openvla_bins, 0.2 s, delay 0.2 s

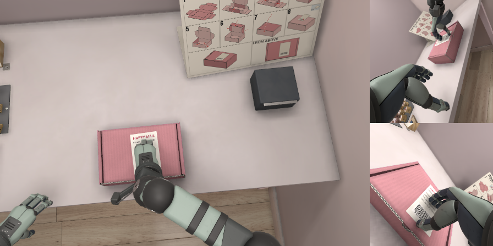R -111 105 904, -2 26 97, -19 -95 25, 50, tips 12 8 105, 17 71 105, 4 70 105, -11 71 102. L -364 237 818, 6 14 99, -45 89 -10, 70, tips 12 2 104, 18 -80 105, 3 -81 105, -11 -81 102. Base. Camera 1785, 1 -26 -97

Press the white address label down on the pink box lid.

127 113 125 128 128 128 159 128 128 128 128 128 128 128 128 128 128 128 128 128 128 128 128 128 128 221 128 128 128 128 128 128 128 128 128 128 128 128 128 128 128
